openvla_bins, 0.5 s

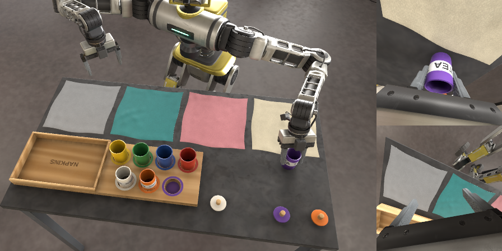R -319 -226 1163, 0 57 82, 87 -40 28, 110. L 366 123 1080, 2 83 55, 100 -4 3, 51. Base. Camera 1003, 0 -57 -82

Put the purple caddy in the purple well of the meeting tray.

128 128 128 128 128 128 255 125 119 113 128 128 129 96 128 128 128
